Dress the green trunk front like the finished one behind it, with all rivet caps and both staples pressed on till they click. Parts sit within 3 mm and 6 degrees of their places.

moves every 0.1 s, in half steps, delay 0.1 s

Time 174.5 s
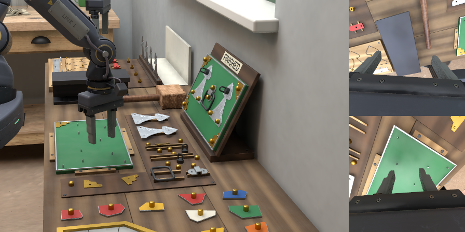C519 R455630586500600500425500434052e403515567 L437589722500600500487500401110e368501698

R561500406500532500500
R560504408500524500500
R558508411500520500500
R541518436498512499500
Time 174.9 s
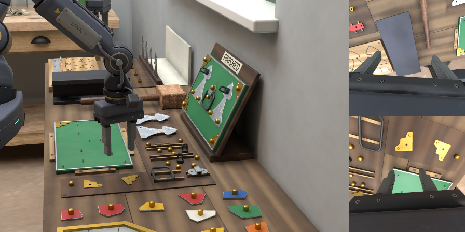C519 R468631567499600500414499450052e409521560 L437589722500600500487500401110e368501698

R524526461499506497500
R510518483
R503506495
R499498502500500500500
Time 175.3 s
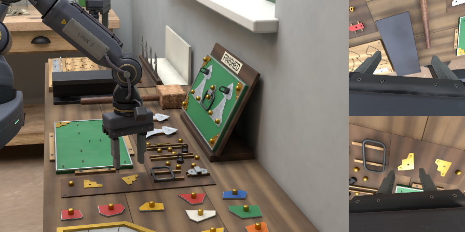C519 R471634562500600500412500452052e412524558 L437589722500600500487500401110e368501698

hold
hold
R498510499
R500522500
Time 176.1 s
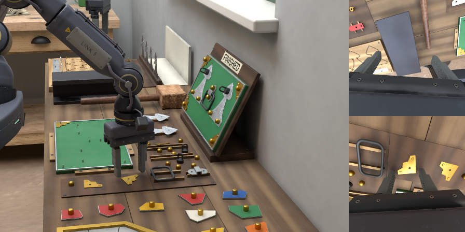C519 R472642562500600500412500452052e415529558 L437589722500600500487500401110e368501698

R498510499
hold
hold
R497500501500500500484
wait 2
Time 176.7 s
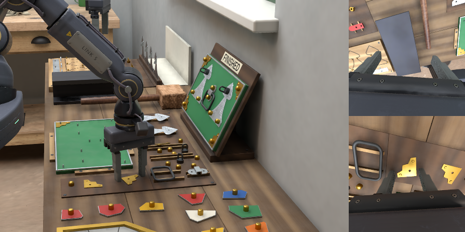C519 R472643562500600500412500452052e416529558 L437589722500600500487500401110e368501698

hold
hold
hold
R498496499
R498478499500500500493
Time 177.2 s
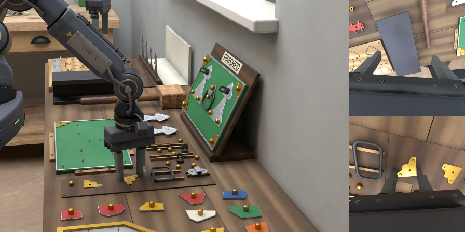C519 R472643562500600500412500452041e416529558 L437589722500600500487500401110e368501698

R493456500500496500500e480476490
R468440506500482500500
R441440513500464500500
R428458519500450500500
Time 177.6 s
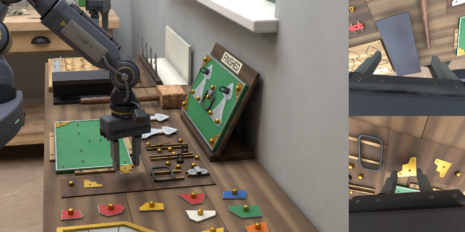C519 R466633564500600500419500441041e408521556 L437589722500600500487500401110e368501698

R429482518500442500500
R434496516500438500500
R441500513500438500500
R445500514499438502500
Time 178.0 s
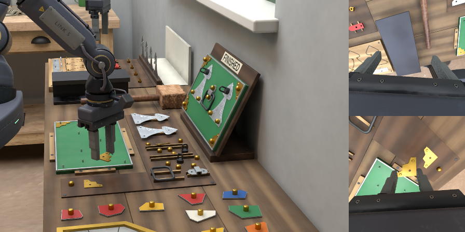C519 R453631568501600500450500413041e401515553 L437589722500600500487500401110e368501698

R442500514499436502500
R441498516502438501500
R436500517502440501500
R423504519500442500500
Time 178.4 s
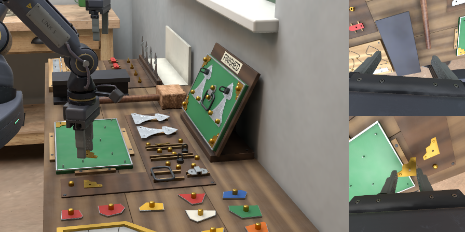C519 R441631571500600500493500400041e395512550 L437589722500600500487500401110e368501698

R415512521500448500500
R434524516500466500500
R462530509500482500500
R484524504
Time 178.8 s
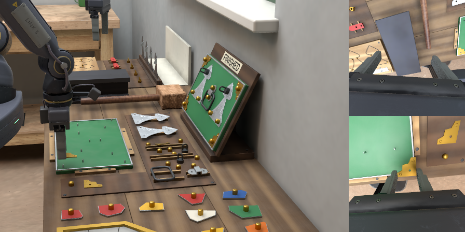C519 R428635575500600500520500402041e393510551 L436589722500600500487500401110e368501698

hold
hold
R497498498500500500500
R498500499
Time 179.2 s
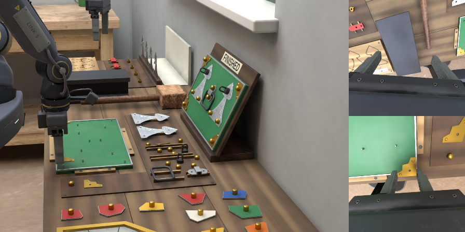C519 R427636575500600500520500402041e394511551 L437589722500600500487500401110e368501698

R498504499
R500510500
R500512500
R501512498
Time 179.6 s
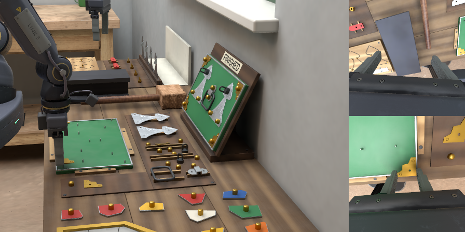C519 R427638575500600500521500402041e396512552 L437589722500600500487500401110e368501698

R498510499
R498508499
R498506499
R498504499
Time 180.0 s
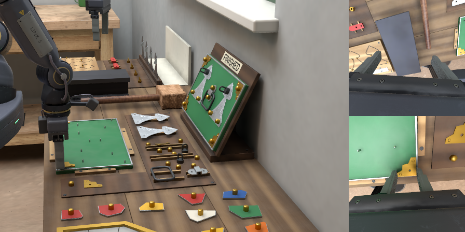C519 R428640575500600500521500402041e398513553 L437589722500600500487500401110e368501698

hold
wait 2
R498500499500500500511
hold
hold
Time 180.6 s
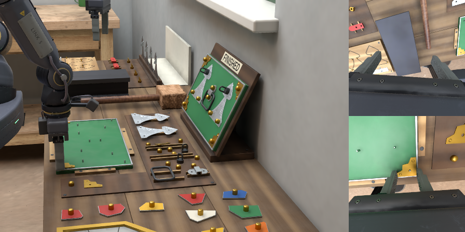C519 R427641575500600500521500402043e398513553 L437589722500600500487500401110e368501698

hold
R498488499
R498470499
R507454488
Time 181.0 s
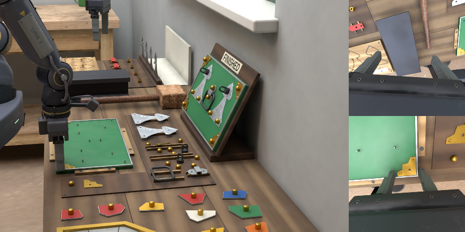C519 R428639575500600500520500402052e396512552 L437589722500600500487500401110e368501698

R526448469
R545458448500502500500
R556476434500506500500
R562494428500506500500
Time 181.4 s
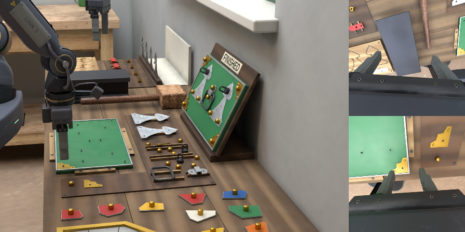C519 R434630568500600500520500402052e391510545 L436589722500600500487500401110e368501698

R562504428500504500500
R551514442
R532524463
R513522482
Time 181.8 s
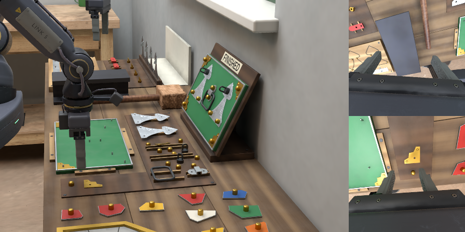C519 R446632554500600500517500401052e396516540 L437589722500600500487500401110e368501698

R504512493
hold
hold
hold
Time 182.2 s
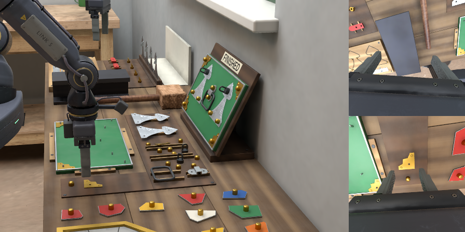C519 R447634553500600500517500401052e397517540 L437589722500600500487500401110e368501698

R498508499500502500500
R498520499
R500532500
R500534500
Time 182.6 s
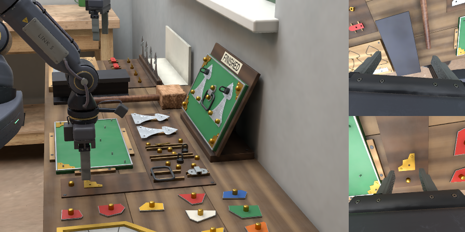C519 R447638553500600500516500401052e399519540 L437589722500600500487500401110e368501698

R498530499
R497522501
R497512501
R499502502501500498500
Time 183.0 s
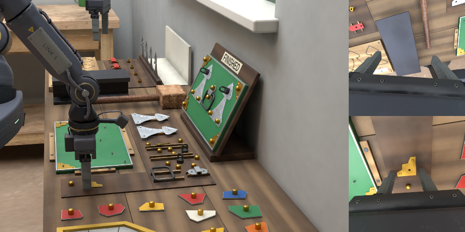C519 R447643553500600500516500401052e403521541 L437589722500600500487500401110e368501698

R498500499
hold
R498500499500500500484
hold
hold
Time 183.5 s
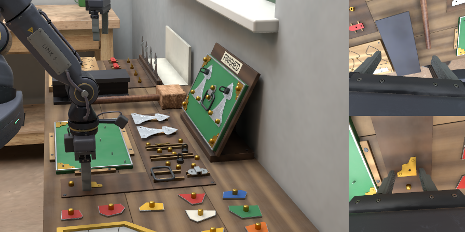C519 R447643553500600500516500401050e402521540 L437589722500600500487500401110e368501698

hold
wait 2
R500496500500500500492
R500478500
R501456503500494500500
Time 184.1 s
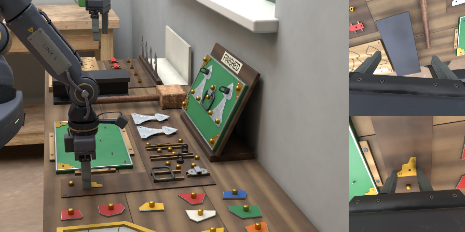C519 R447643553500600500516500401041e402520540 L437589722500600500487500401110e368501698

R509444517500474500500
R519446530500454500500
R525462536500442500500 L498500499
R523480532500440500500e510512492
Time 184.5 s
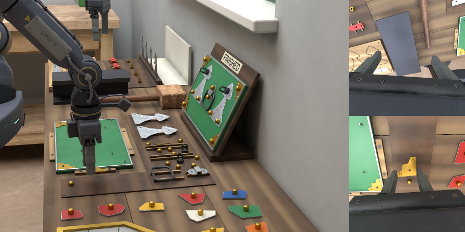C519 R450632557500600500537500407041e398517540 L436589722500600500487500401110e368501698

R519492530500438500500
R518498528501438498500
R517498526501440498500
R516498524500438500500
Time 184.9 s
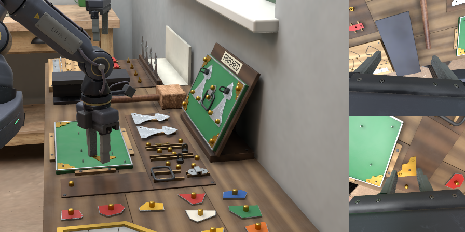C519 R454631563500600500574500432041e401521539 L437589722500600500487500401110e368501698

R515500525500438500500
R517500526500438500500
R517500526500440500500
R519500530500438500500
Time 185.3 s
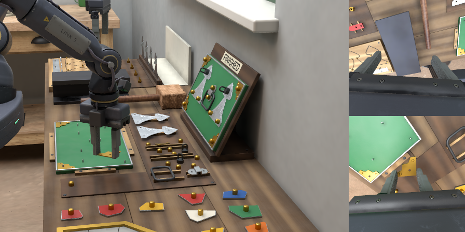C519 R458631569500600500595500470041e405524539 L437589722500600500487500401110e368501698

R524506538501438498500
R530512544501442498500
R525524536500456500500
R515530525500472500500
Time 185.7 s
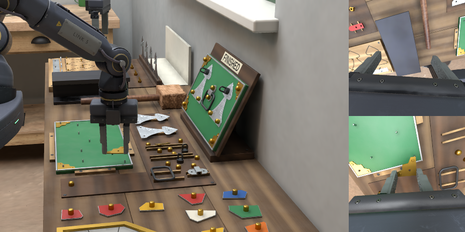C519 R464633577500600500599500512041e411530541 L437589722500600500487500401110e368501698

R506522513501486498500
hold
hold
hold
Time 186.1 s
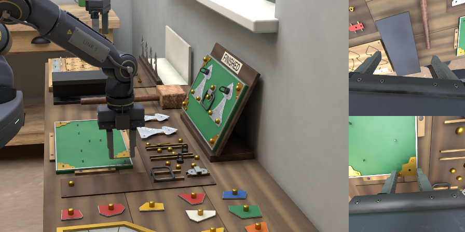C519 R465637579500600500598500521041e413532541 L437589722500600500487500401110e368501698

R499504497499502502500
R501510498
R500512500
R498512499498500499500
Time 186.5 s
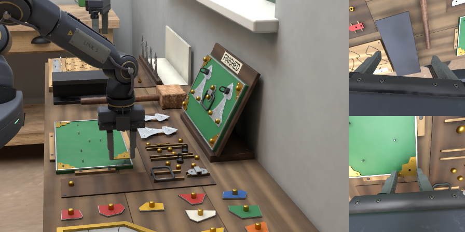C519 R466638579499600500598501520041e414534542 L437589722500600500487500401110e368501698

R498510499
R498508499
R498506499
R498504499
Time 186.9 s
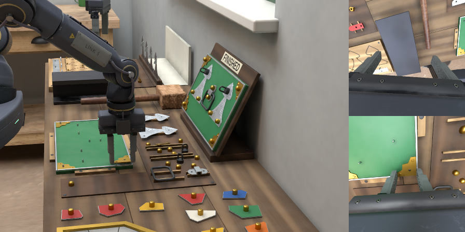C519 R466640579500600499598500520041e415534542 L437589722500600500487500401110e368501698

hold
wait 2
R498500499500500500510
R498500499500500500509
hold
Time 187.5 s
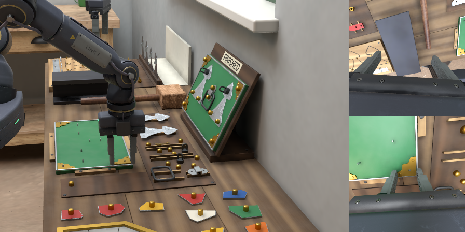C519 R466641579500600499598500520041e415535543 L437589722500600500487500401110e368501698

hold
R497486501500502500500
R497462501500504500500
R505446522501512498500
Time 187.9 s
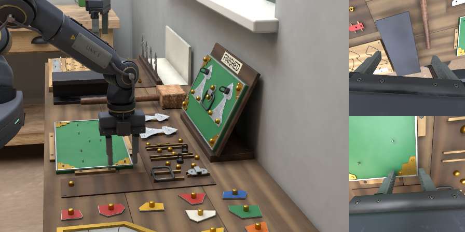C519 R466639579500600499598501519050e414533543 L437589722500600500487500401110e368501698

R518446555501528498500
R528460582500544500500
R529482588500556500500
R525496578500562500500
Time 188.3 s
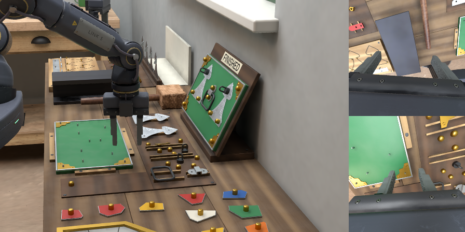C519 R471630593500600499600500490050e416531553 L437589722500600500487500401110e368501698

R521498569500564500500
R519498561501566498500
R519498558501566498500
R518498555501566498500e514518550
